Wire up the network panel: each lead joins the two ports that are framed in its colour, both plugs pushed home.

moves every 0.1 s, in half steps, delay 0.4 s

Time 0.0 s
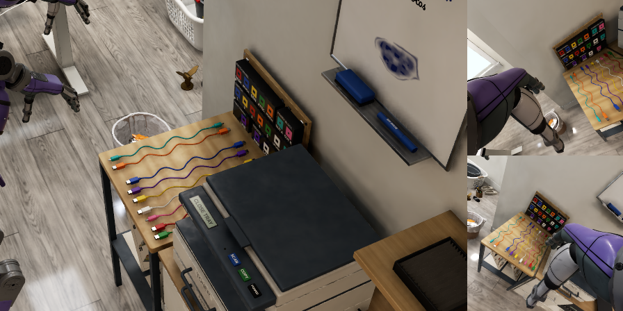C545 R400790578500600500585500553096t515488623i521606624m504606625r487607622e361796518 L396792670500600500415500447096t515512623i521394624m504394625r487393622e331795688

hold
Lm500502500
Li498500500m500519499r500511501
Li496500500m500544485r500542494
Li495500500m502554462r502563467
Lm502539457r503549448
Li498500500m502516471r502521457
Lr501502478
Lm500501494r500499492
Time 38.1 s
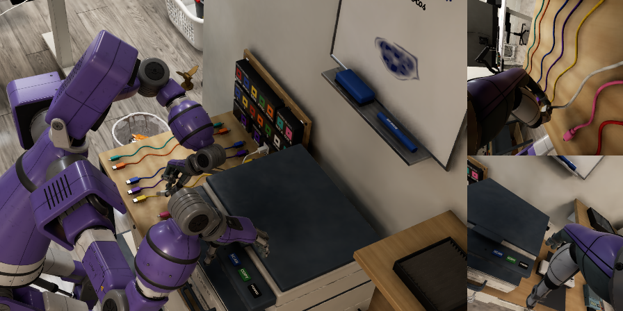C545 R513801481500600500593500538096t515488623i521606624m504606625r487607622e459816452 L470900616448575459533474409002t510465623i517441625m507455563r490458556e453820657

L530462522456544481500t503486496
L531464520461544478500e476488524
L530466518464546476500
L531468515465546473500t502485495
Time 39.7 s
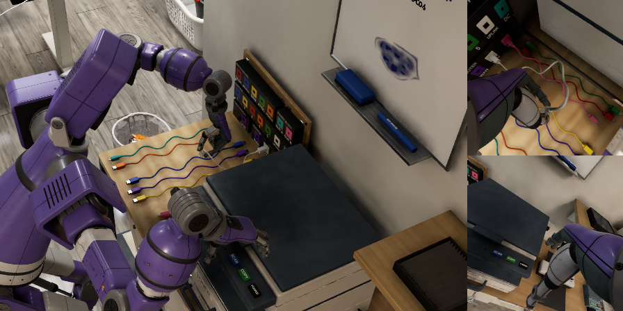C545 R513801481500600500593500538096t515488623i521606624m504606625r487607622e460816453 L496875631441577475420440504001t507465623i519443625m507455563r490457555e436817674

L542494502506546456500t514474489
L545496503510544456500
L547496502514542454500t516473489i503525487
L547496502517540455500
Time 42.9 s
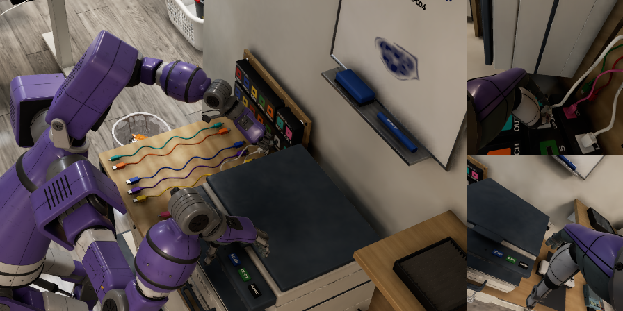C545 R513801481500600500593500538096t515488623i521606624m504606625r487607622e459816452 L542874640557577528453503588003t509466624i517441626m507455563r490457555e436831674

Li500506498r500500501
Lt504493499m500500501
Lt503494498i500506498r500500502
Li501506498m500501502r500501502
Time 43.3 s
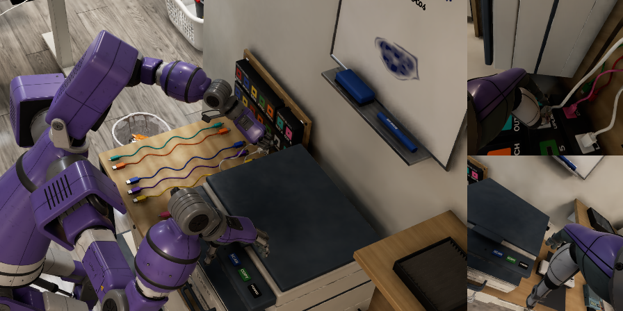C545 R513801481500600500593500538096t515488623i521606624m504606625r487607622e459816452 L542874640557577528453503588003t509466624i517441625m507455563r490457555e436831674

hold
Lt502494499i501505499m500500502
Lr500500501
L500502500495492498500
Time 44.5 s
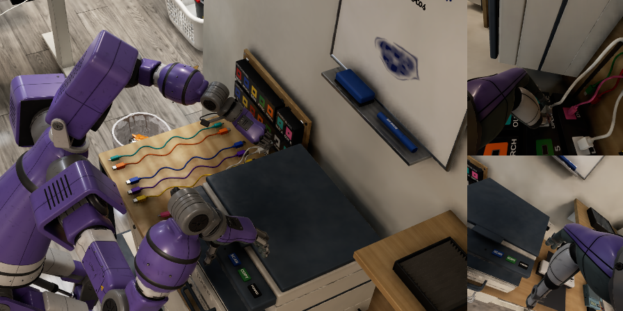C545 R513801481500600500593500538096t515488623i521606624m504606625r487607622e459816452 L541875640556578527443512581004t511467624i516441626m507456566r490458559e434833675

L504500503e502494499
L509500504e505492497
L509498504
L509500504
L509500504
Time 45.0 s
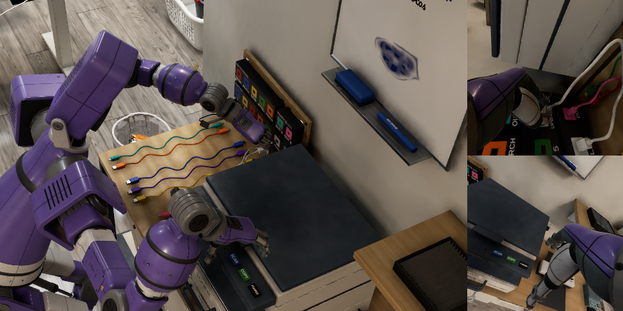C545 R513801481500600500593500538096t515488623i521606624m504606625r487607622e459816452 L541875640556578527443512581004t511467624i516441626m507456566r490458559e434833675

L506500503
hold
L504500503t501492498i501507498
Lt501491498i501508497m500500499r500500499
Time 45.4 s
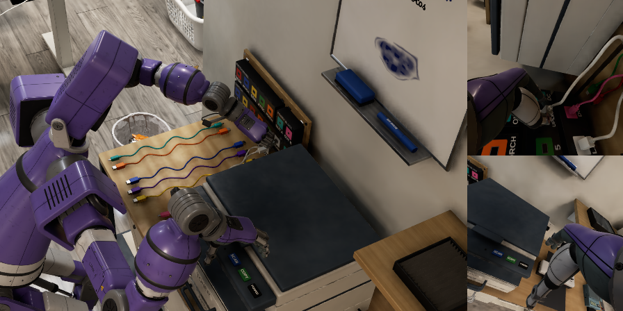C545 R513801481500600500593500538096t515488623i521606624m504606625r487607622e459816452 L543875641556578527443512581004t511467624i516441626m507456566r490458559e435832674

Lt501490497i501509497m500500498r500500498
Lt501489497i501510497m500500497r500499498
Lt501487496i501511496
Lr500499499
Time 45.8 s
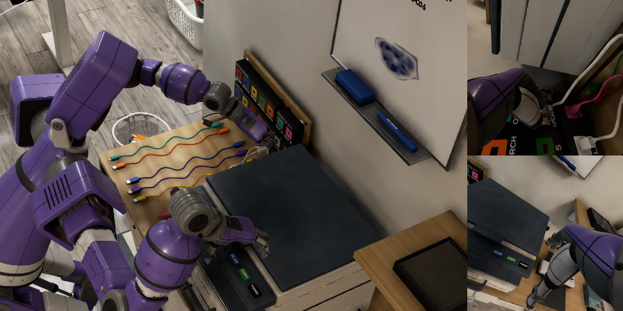C545 R513801481500600500593500538096t515488623i521606624m504606625r487607622e459816452 L544875641556578527443512581004t511467624i517441625m507456566r490458559e436832674

Lt501485495i502513495
L503500501t502477492i504521491
L504498500t502474490i504524489
L505498502499504498500
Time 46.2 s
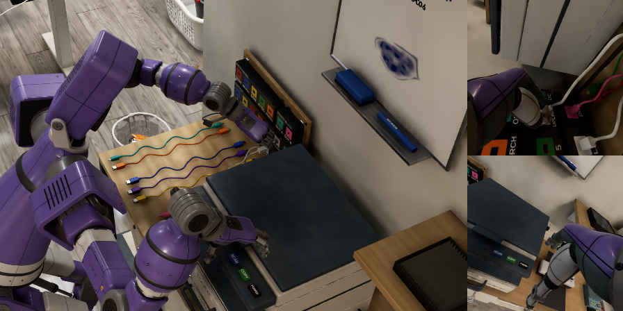C545 R513801481500600500593500538096t515488623i521606624m504606625r487607622e459816452 L544875641556578527443512581003t511467624i516442625m507456563r490457556e436832674

L509500504499508498500m500499499
L510500506501510497500i503522490
L513500507502512499500
L512500505502512499500
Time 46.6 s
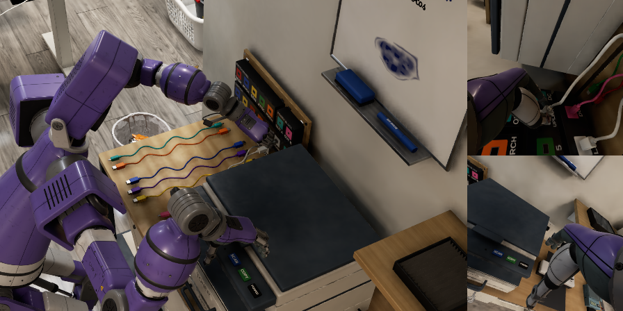C545 R513801481500600500593500538096t515488623i521606624m504606625r487607622e459816452 L544875641556578527443512581002t510467624i517443625m507456563r490457556e436832674

L513500507501510497500t501474490i504523489
L514500509501510497500
L515500508501510497500
L515502508t500475490i502521490
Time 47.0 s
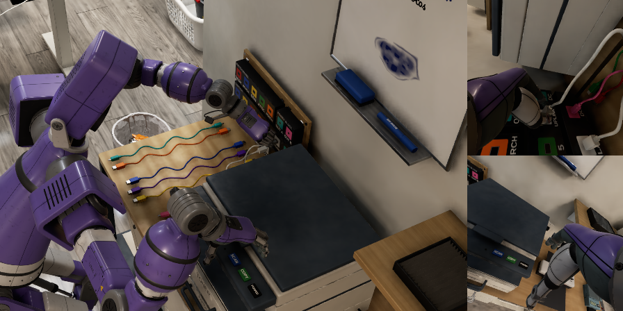C545 R513801481500600500593500538096t515488623i521606624m504606625r487607622e459816452 L545875642558578522450513586003t511467624i516443625m507455562r490457556e436833673

L513502507
L513500507
Li504523490
L511500508
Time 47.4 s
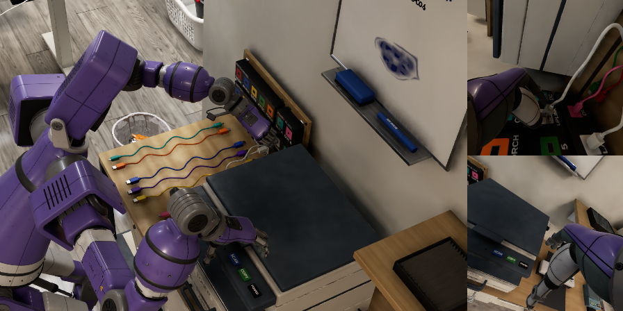C545 R513801480500600500593500538096t515488623i521606624m504606625r487607622e459816452 L546874642561577519455513589003t510467624i519443625m507455562r490457556e437834672

hold
L510502506500498500500t500474490i502521490
L505502502501484502500
L500502496499470503500t499481493i500516493e499466507
L500502496498476501500t499494498i499506498
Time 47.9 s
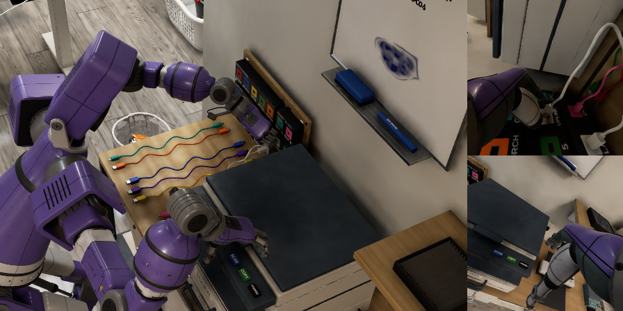C545 R513801480500600500593500538096t515488623i521606624m504606625r487607622e459816452 L547874642561577519456513589003t510467624i518443625m507455562r490457556e437834672

L499500498t501501500i499499500
Lt503501500i501498500
Lt502501500i500498500
Lt501502500i500498500
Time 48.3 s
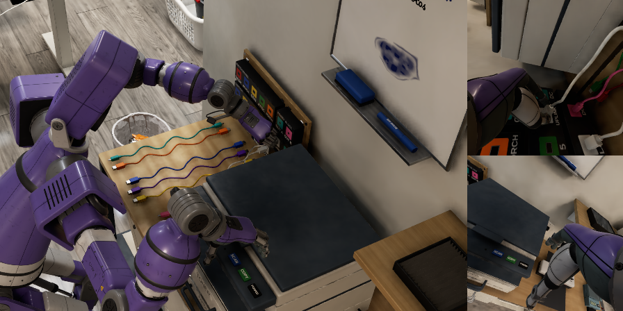C545 R513801481500600500593500538096t515488623i521606624m504606625r487607622e459816452 L546875642556578526443513581003t508467624i517443625m507455562r490457556e438830673

Lt501505500i499494500m500501502r500501501
Lt503504500i498494500m500501505r500502505
Lt504502500m500501506r500503507
Li498498500m499500506r500502506
Lm499500506r500501505
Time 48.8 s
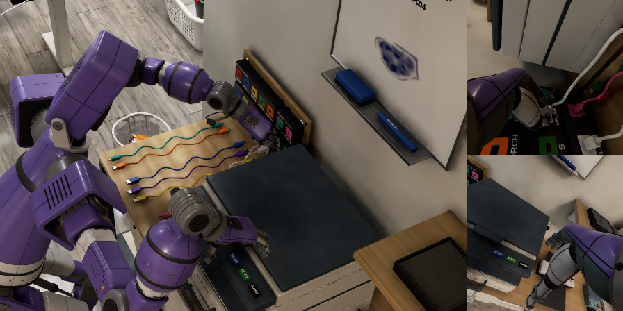C545 R513801481500600500593500538096t515488623i521606624m504606625r487607622e459816452 L546874642556578527443513581008t510470624i518440625m507455562r490457556e437830673

Lt501500500m500500502
Lm500500502
Lm500500502
hold
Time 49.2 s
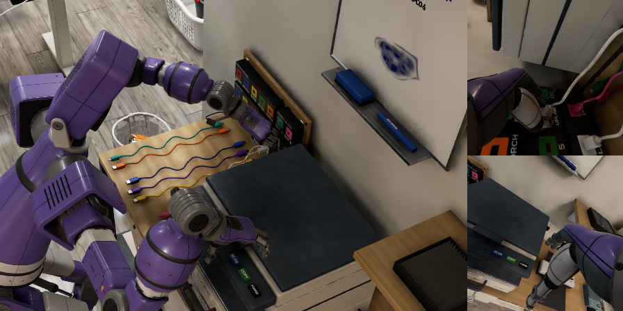C545 R513801481500600500593500538096t515488623i521606624m504606625r487607622e459816452 L546875642556578527443513581013t514473624i516434625m506456570r490460563e437830673

L497498499t501500500m500500502
L487480498t501495499i500505499m500500499r500500499
L476460502t501498500i500502500m500500501r500500501
L469456519503502501500t501493499i501507499m500500499r500500499
L469466539504502500500t500503501i500497501m500500501r500500501
L463488558504504500500e457486530
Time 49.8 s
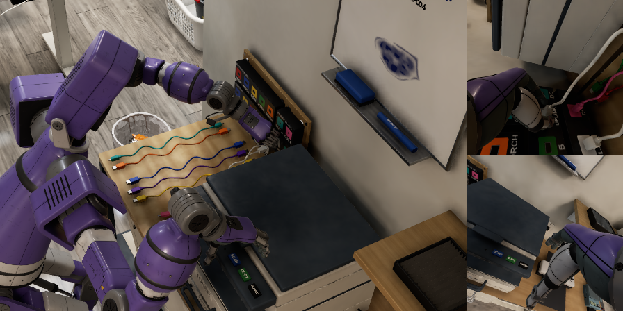C545 R513801481500600500593500538096t515488623i521606624m504606625r487607622e459816452 L546874642556578527443513581013t515473624i515434625m506456574r490460566e437829674

L455510569504504500500
L446532574506504499500i499498500
L440548575506506499500
L438554574506506499500
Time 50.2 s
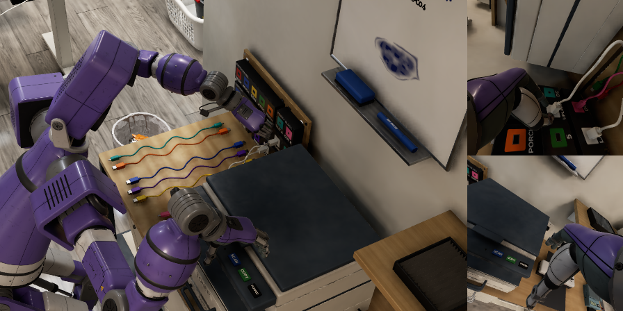C545 R513801481500600500593500538096t515488623i521606624m504606625r487607622e459816452 L540866647557577528444512582009t515470624i516436625m506456574r490460566e429826679

L439554573506506499500
L439554573508506498500
L439554573508506498500e443520512
L439554573508506498500e444514510
